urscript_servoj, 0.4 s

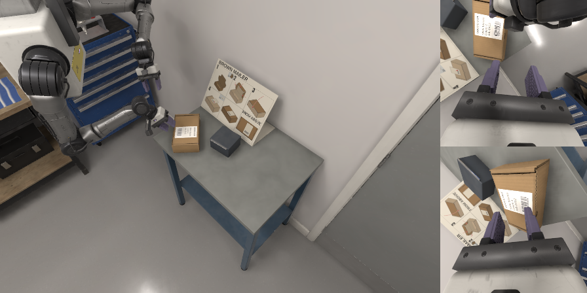R joints -17 -9 -20 119 150 71 -63, 376 -110 1001, 60 -13 -79, -77 17 -62, 39. L joints 77 33 -106 130 58 -58 0, 338 27 1135, 6 -40 -92, -96 22 -15, 50. Torso joints 585. Base. Camera 412 -1005 1949, 14 59 -79, 97 -25 -1
servoj([-0.2983, -0.1488, -0.3473, 2.0793, 2.6098, 1.2317, -1.1066]) # right
rq_move(149) # right
servoj([1.3476, 0.5780, -1.8480, 2.2769, 1.0098, -1.0133, -0.0063]) # left
rq_move(120) # left
set_torso([0.585])
set_base([0.000, 0.000, 0.0000])

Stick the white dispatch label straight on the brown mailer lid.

servoj([-0.3736, -0.1015, -0.3396, 2.2893, 2.6517, 1.3392, -1.1720]) # right
rq_move(119) # right
set_base([0.000, 0.000, -0.0001])
